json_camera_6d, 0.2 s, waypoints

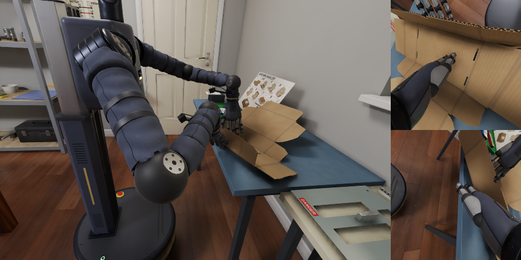R 61 108 727, 0 97 24, 30 -23 93, 29, tips 56 104 74, 27 143 97, 4 153 102, -20 144 99, -40 125 82. L 174 -31 966, 4 57 82, -1 -82 57, 29, tips 55 -104 74, 27 -143 97, -5 -153 102, -18 -145 97, -40 -123 85. Base. Camera 1182, 6 -90 -44
{"right": {"position": [0.061, 0.108, 0.727], "rotation": [-0.954, -0.071, 0.290, 0.299, -0.227, 0.927], "gripper": 0.029, "thumb": [0.056, 0.104, 0.074], "index": [0.027, 0.143, 0.097], "middle": [0.004, 0.153, 0.102], "ring": [-0.020, 0.144, 0.099], "little": [-0.040, 0.125, 0.082]}, "left": {"position": [0.174, -0.031, 0.966], "rotation": [-0.999, 0.026, 0.027, -0.006, -0.822, 0.570], "gripper": 0.029, "thumb": [0.055, -0.104, 0.074], "index": [0.027, -0.143, 0.097], "middle": [-0.005, -0.153, 0.102], "ring": [-0.018, -0.145, 0.097], "little": [-0.040, -0.123, 0.085]}, "base": [0.000, 0.000, 0.000]}

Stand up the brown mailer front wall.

{"right": {"position": [0.068, 0.102, 0.730], "rotation": [-0.955, -0.057, 0.289, 0.294, -0.248, 0.923], "gripper": 0.030, "thumb": [0.055, 0.104, 0.074], "index": [0.027, 0.143, 0.097], "middle": [0.004, 0.153, 0.102], "ring": [-0.021, 0.150, 0.090], "little": [-0.045, 0.134, 0.066]}, "left": {"position": [0.165, -0.018, 0.970], "rotation": [-0.997, -0.052, 0.061, 0.076, -0.855, 0.513], "gripper": 0.028, "thumb": [0.055, -0.104, 0.075], "index": [0.032, -0.143, 0.097], "middle": [0.027, -0.156, 0.094], "ring": [-0.018, -0.145, 0.097], "little": [-0.040, -0.123, 0.085]}, "base": [0.000, 0.000, 0.000]}
